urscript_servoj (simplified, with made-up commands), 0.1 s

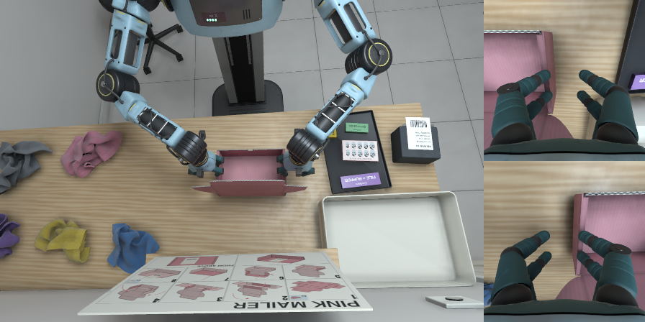R joints 62 26 -68 85 65 -95 -35, 508 -104 888, 1 2 -100, 5 100 2, 40, tips 19 -29 131, 19 28 130, -19 28 130, -19 -29 131. L joints 63 36 -68 86 69 -92 -48, 520 178 889, 1 -2 -100, 5 100 -2, 40, tips 19 29 131, 19 -27 130, -19 -27 130, -19 29 131. Torso joints 712. Base. Camera 745 79 1793, -27 -8 -96, 3 100 -9
right: servoj([1.0822, 0.4577, -1.1849, 1.4813, 1.1285, -1.6523, -0.6077])
right: rq_move(164)
right: set_thumb([0.019, -0.029, 0.131])
right: set_index([0.019, 0.028, 0.130])
right: set_middle([-0.019, 0.028, 0.130])
right: set_ring([-0.019, -0.029, 0.131])
left: servoj([1.0924, 0.6344, -1.1795, 1.4940, 1.1983, -1.6069, -0.8455])
left: rq_move(164)
left: set_thumb([0.019, 0.029, 0.131])
left: set_index([0.019, -0.027, 0.130])
left: set_middle([-0.019, -0.027, 0.130])
left: set_ring([-0.019, 0.029, 0.131])
set_torso([0.712])
set_base([0.000, 0.000, 0.0000])

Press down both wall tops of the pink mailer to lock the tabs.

right: servoj([1.0804, 0.4431, -1.2009, 1.4546, 1.1183, -1.6530, -0.6155])
right: rq_move(160)
right: set_index([0.019, 0.030, 0.132])
right: set_middle([-0.019, 0.029, 0.132])
left: servoj([1.0876, 0.6195, -1.1979, 1.4709, 1.1807, -1.6044, -0.8503])
left: rq_move(158)
left: set_index([0.019, -0.030, 0.132])
left: set_middle([-0.019, -0.030, 0.132])
set_torso([0.710])
